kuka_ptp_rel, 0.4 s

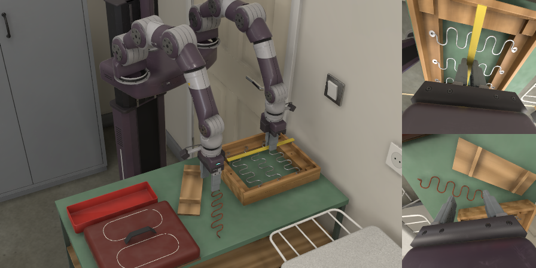R joints 6 50 19 85 0 27 -77, 495 -237 105, -1 0 -100, -95 33 1, 63. L joints -14 52 23 72 0 32 -95, 510 75 93, 0 0 -100, 94 -33 0, 13. Torso joints 851. Base. Camera 1394 -1227 1257, -56 59 -58, 72 69 1

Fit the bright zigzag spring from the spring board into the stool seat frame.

R: PTP_REL {A1 11.68, A2 2.06, A3 -1.52, A4 -3.85, A5 0.60, A6 3.24, A7 -12.28}
L: PTP_REL {A1 -0.20, A2 4.49, A3 -0.39, A4 -3.55, A5 -0.01, A6 -0.56, A7 0.21}
L: GRIP(0.0)
